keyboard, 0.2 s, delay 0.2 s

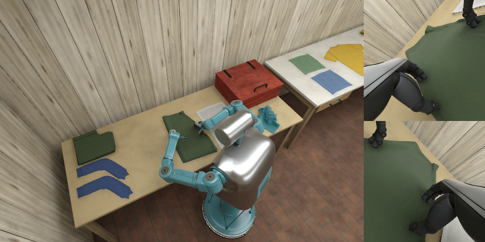R 81 1477 1059, 0 100 0, -47 0 88, 62, tips 15 8 124, 21 85 125, 4 86 125. L -116 1476 979, 0 100 0, 28 0 -96, 63, tips 15 -8 125, 21 -85 126, 4 -85 125. Base. Camera 2299, -3 78 62, 100 4 0

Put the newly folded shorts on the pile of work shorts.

R> f3 L> f1
